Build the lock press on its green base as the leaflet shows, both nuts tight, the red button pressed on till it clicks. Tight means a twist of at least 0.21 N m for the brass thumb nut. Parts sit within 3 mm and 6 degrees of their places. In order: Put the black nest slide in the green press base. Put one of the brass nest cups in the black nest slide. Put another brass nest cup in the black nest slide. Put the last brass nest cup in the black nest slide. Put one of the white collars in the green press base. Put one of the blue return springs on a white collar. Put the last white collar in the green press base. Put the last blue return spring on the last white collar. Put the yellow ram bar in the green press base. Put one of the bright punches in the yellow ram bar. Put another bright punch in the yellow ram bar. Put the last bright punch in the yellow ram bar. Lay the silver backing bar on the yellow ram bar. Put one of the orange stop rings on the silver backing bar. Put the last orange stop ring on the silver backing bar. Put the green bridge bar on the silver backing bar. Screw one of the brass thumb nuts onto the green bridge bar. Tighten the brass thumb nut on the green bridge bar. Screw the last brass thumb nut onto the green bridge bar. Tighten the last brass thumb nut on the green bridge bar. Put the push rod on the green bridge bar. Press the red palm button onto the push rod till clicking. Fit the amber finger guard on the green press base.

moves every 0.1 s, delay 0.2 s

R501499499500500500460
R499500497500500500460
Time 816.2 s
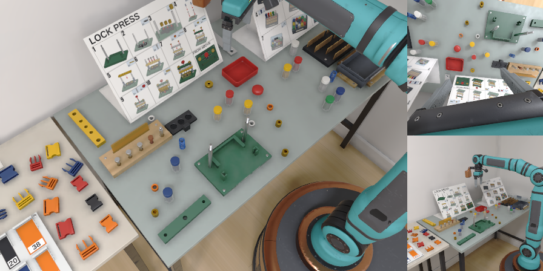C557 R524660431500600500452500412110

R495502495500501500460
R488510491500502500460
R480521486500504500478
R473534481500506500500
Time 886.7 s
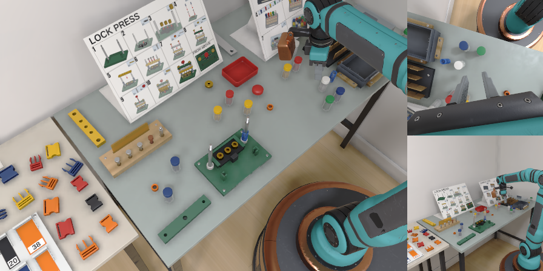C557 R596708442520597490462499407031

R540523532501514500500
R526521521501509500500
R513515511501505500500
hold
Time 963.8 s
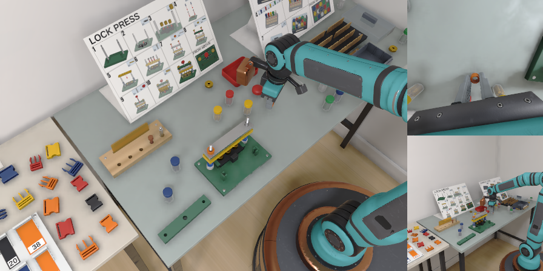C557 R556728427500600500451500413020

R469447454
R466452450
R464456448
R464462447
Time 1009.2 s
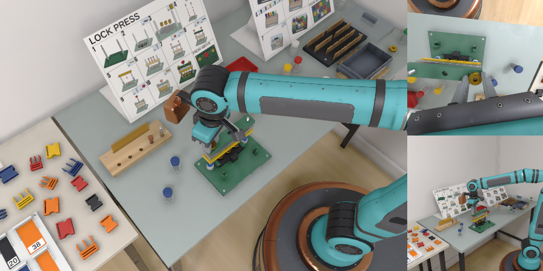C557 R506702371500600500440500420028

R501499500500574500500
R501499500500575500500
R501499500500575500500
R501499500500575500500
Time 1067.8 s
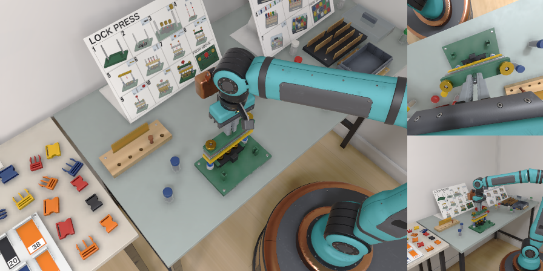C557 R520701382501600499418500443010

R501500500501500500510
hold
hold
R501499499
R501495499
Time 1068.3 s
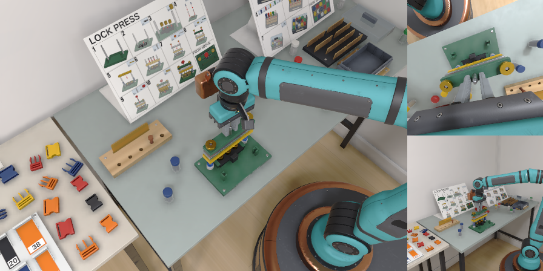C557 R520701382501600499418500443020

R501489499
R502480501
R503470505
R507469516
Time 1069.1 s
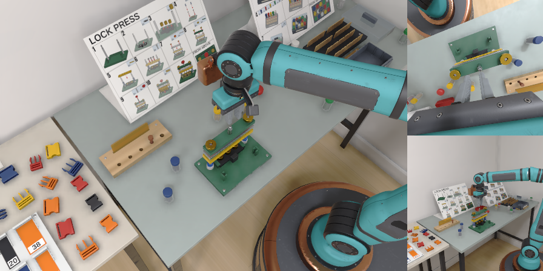C557 R522691387501600500418500443024

R529519562
R529522562501499500500
R530524562
R530526561501499500500
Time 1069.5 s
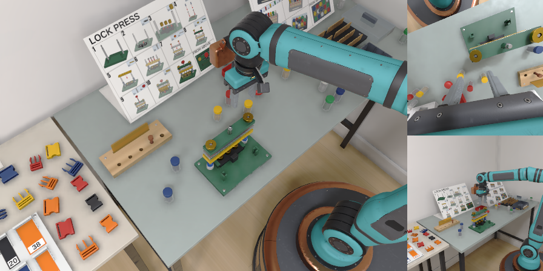C557 R530695406501600499418500442053

R529527561
R528530559501499500500
R527534558
R525539553501499500500
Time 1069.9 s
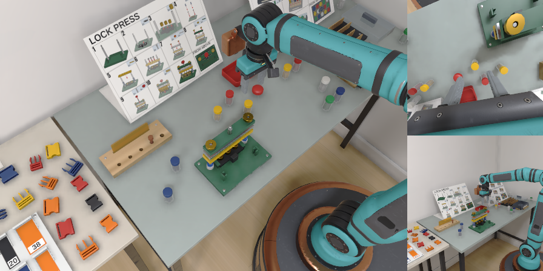C557 R539703425500600499419500442053

R522544545
R517542533
R511536520
R505524510
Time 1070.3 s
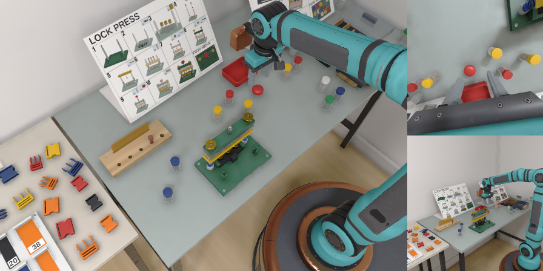C557 R547716441500600499419499441053

R502513504
R501505500
hold
hold
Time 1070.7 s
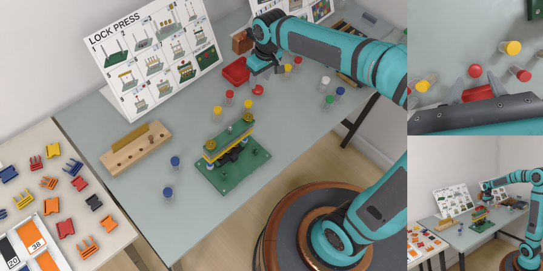C557 R549724445500600500419500441053

hold
R500503500
R500509500
R500518500
R499524500
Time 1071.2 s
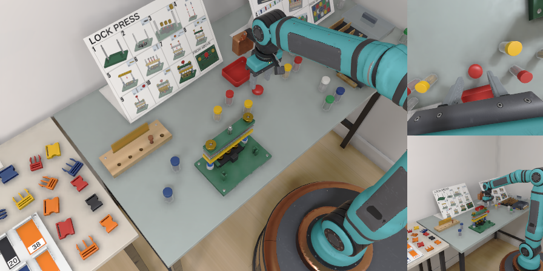C557 R549724445500600500419500441053

R500524499
R500521499
R501514499
R500508499
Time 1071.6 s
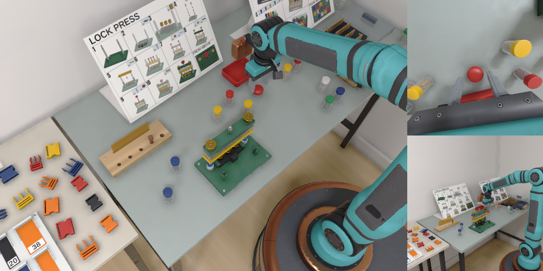C557 R548731446500600500419500441053

hold
hold
hold
R501499499500500500460
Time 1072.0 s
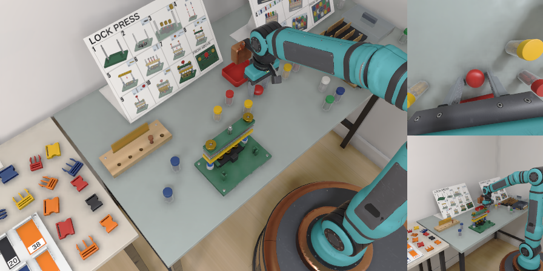C557 R548735446500600500419500441053

R501499499500500500460
R501499499500500500460
R500498499500500500490
R500498499500500500490
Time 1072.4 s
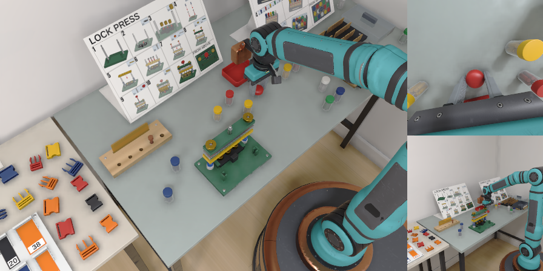C557 R548735445500600500419500441040

R500498499500500500490
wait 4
R501492499
R500482498
R497465492500499500500
R493451483
R487443470500498500500
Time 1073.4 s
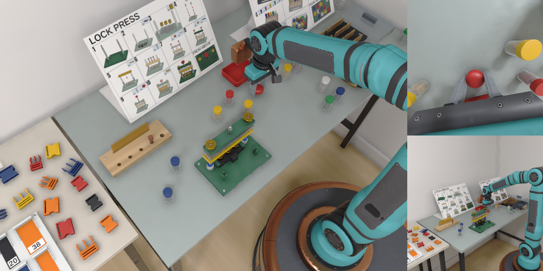C557 R548733445500600500419500441038

R483443459
R478448449500498500500
R476454443500498500500
R474459439
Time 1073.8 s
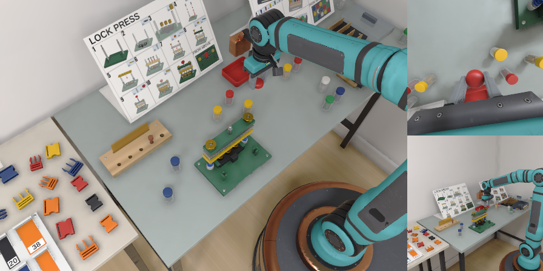C557 R545718438500600500420500440038

R473461437499498501500
R472464436499498501500
R472465435499497501500
R472467434
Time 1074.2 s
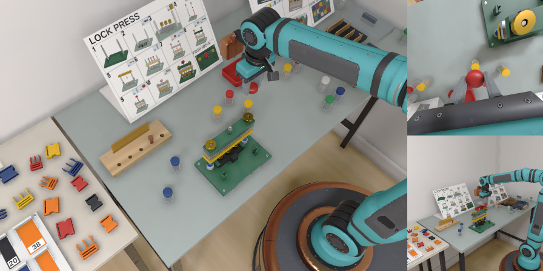C557 R537704421501600501421501438038

R471468434499498500500
R472472435499498500500
R473478438
R479489451
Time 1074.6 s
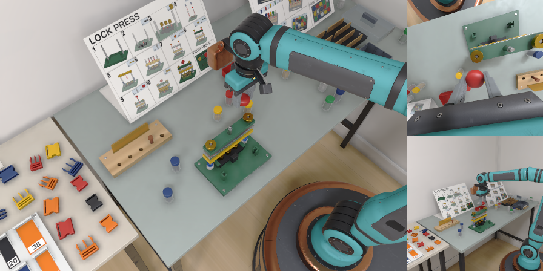C557 R528694401500600501423501436038

R485499465
R492504481
hold
hold
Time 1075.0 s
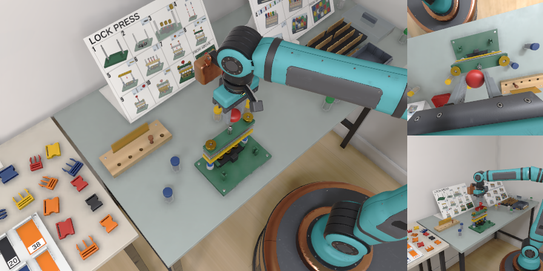C557 R521689384501600501424501435038

hold
hold
R501503499
R501506499
R501509499
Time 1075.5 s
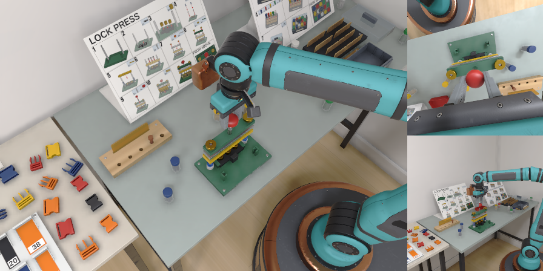C557 R519690382500600500424500435038

R501510499
R501511499
R501511499
R501509500
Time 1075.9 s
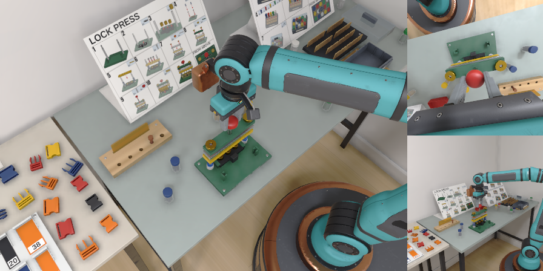C557 R519692382500600500424500435038

R501506500
R501503500
hold
hold
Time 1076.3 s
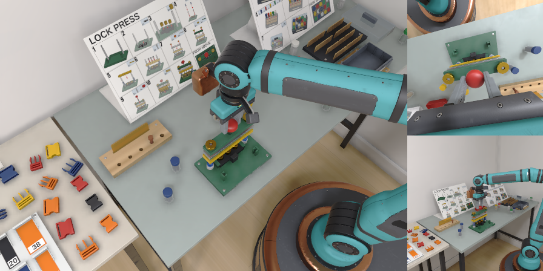C557 R520696382500600500424500435038

R501503499
R501505499
R501507499
R500508499
R500509499
R500510499
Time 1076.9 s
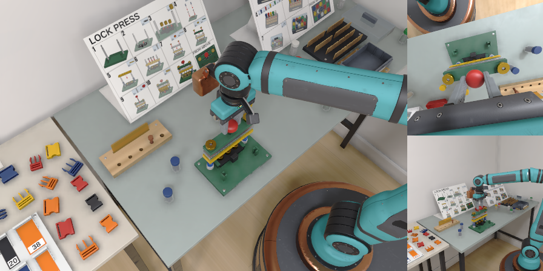C557 R520696382500600500424500435038

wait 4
R501508500
R501506500
R501503500
R501502499
R501501499
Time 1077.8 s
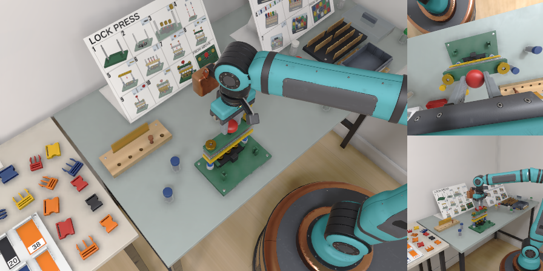C557 R520696382500600500424500435038

hold
hold
R501502499500499500510
hold
hold
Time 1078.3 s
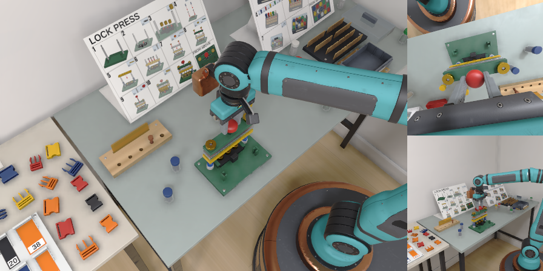C557 R520696382500600500424500435038

hold
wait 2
R501491500
R500483500
R499467500500496500500
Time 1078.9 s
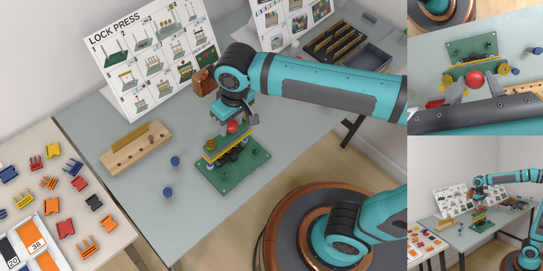C557 R520697382501600500425500434048

R495456500500492500500
R482451500500485500500
R467456501500479500469
R450475501500474500500
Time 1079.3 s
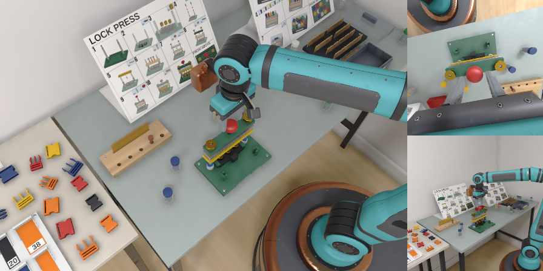C557 R519689382501600500427500432048

R438495501500470500500
R433514501500466500500
R432525501499464500500
R434531501499462501500
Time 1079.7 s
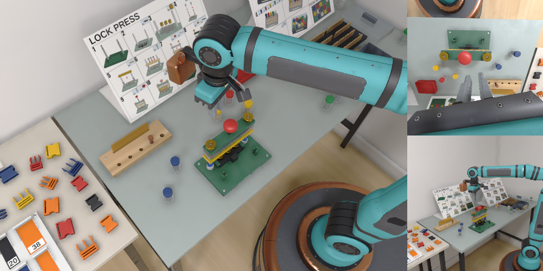C557 R506679382501600500445501416017

R435534502499462501500
R435536501500461501500
R435536501500461501500
R435536501500462501500
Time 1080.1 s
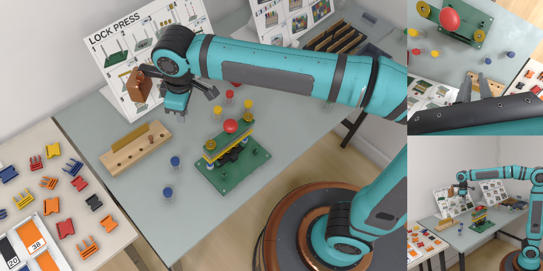C557 R485688383501600500482500402017

R436536501500463501500
R436536502500465501500
R436535502500466501500
R438534502500470501500
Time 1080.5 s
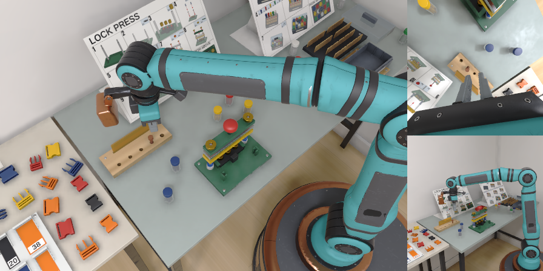C557 R467698384501600500519500402017

R442531501500474501500
R453525501500481500500
R466518501500487500500
R481510501
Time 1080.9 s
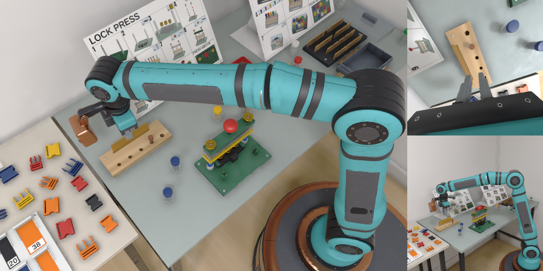C557 R445710384500600500555500417017

hold
R498500500500499501500
R501499500
hold
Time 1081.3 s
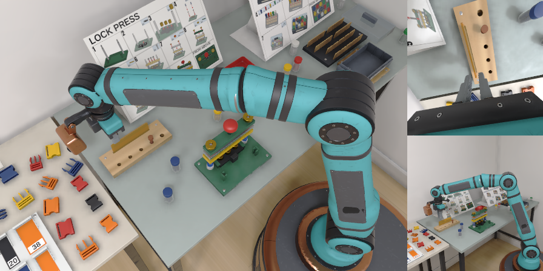C557 R436715385501600500564500423017

hold
R501502500
R501506500
R501513500
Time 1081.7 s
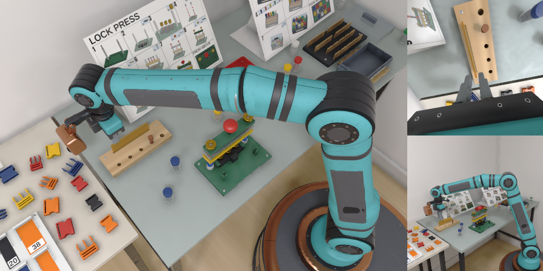C557 R436715385500600500565500424017

R501517501
R501517501
R501513501
R501509500
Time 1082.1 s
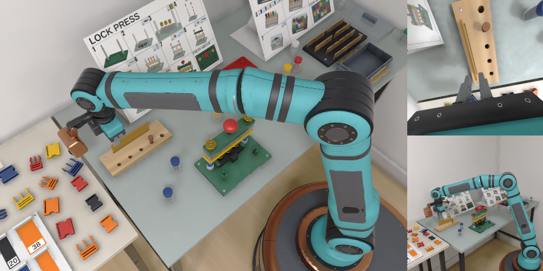C557 R436719385500600500565500424017

hold
R501502500
hold
R501499500500500500483
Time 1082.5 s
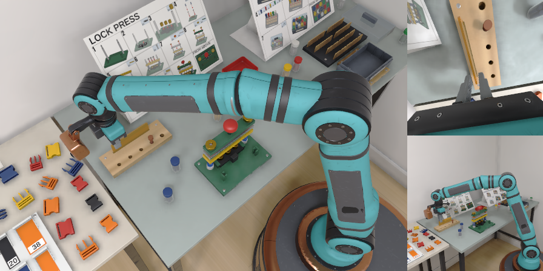C557 R436723385500600500565500424017

hold
hold
hold
hold
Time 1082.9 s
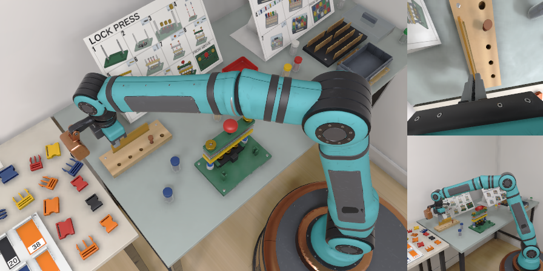C557 R436723385500600500565500424003

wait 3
R501498501
hold
hold
R502492501
R502485501
R502475500
R502466498
R506456491
R512449482
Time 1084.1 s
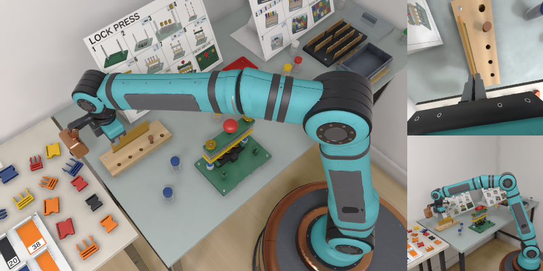C557 R436720385500600500565500424003

R522456466
R531469454
R541483447
R548493446
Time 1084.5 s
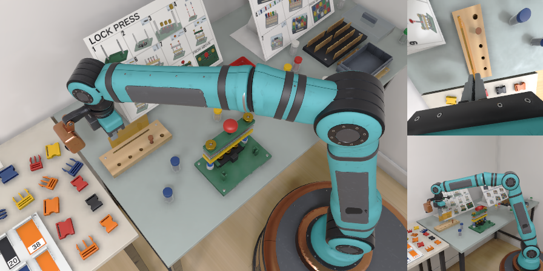C557 R438706380500600500565500424003

R554497449499500500500
R558499452
R561500455
R563500457
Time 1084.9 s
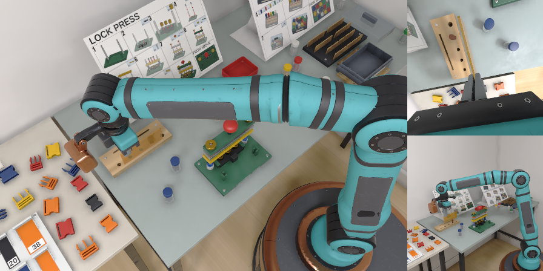C557 R452702364500600501565501424003

R565500460
R566500465
R569500473
R572500483
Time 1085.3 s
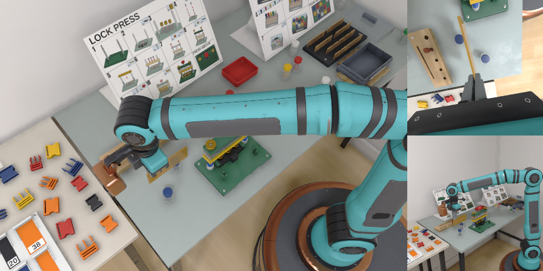C557 R470703350500600500565501424003

R572500498
R570500515
R564501532
R557502544
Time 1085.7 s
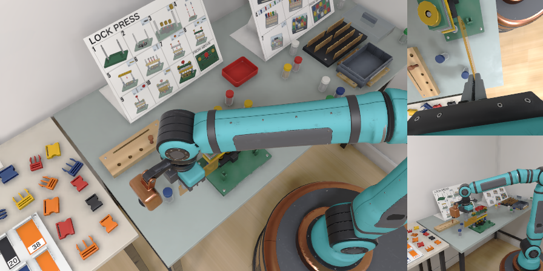C557 R492703343499600500565500424003

R551506550
R544511549
R533515538
R521517525
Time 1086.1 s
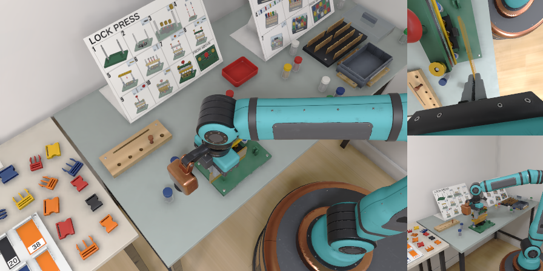C557 R511704354499600499565500424003

R510513512
hold
R502502502
hold
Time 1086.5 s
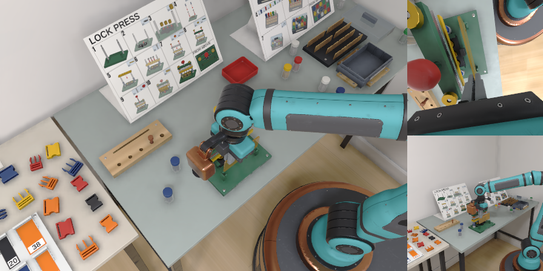C557 R519709364500600499565500424003

R501499500
hold
hold
hold
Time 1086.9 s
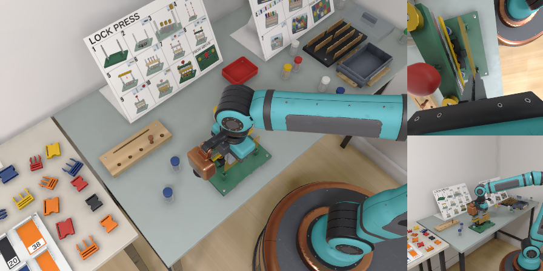C557 R519710364500600500565500424003

R500499499
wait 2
R500503499
R500506498
R500510498
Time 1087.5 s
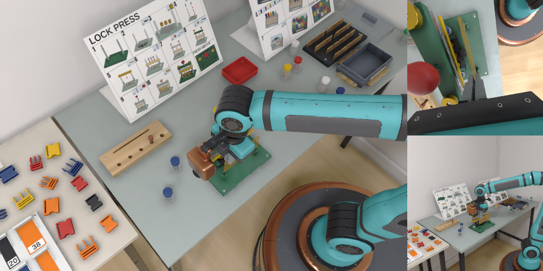C557 R519710364500600500565500424003

R501511498
R501513499
R501515500
R501517500
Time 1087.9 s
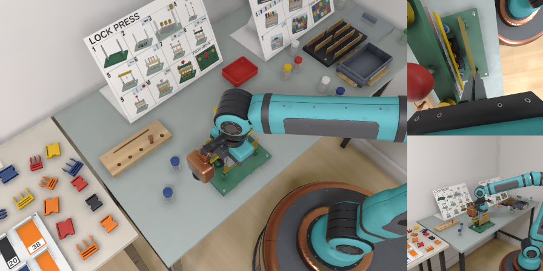C557 R519713363500600500564500424003

R501518500
R501515499500500500500
R501510499
hold
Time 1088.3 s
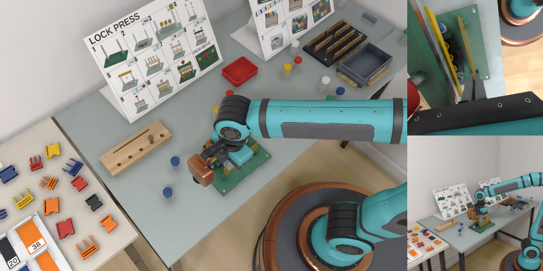C557 R519719364500600500565500424003

hold
hold
R500500500500500500510
R500500500500500500509
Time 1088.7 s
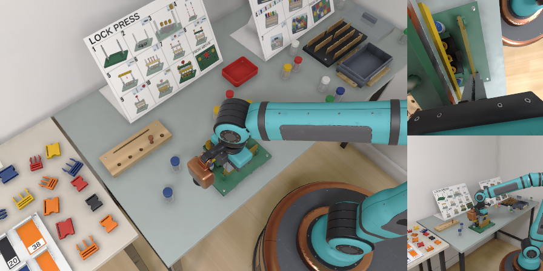C557 R519721363500600500565500424003

hold
hold
R501498499
R501491499
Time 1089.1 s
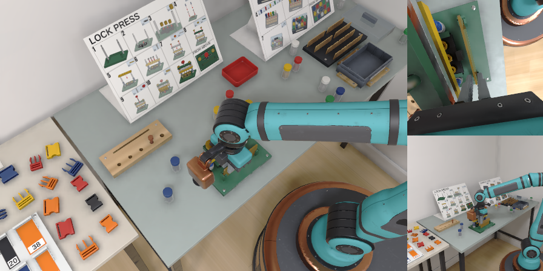C557 R519721364500600500565500424012

R502482499
R504465497
R506449493
R511437487
R516432482500500500538
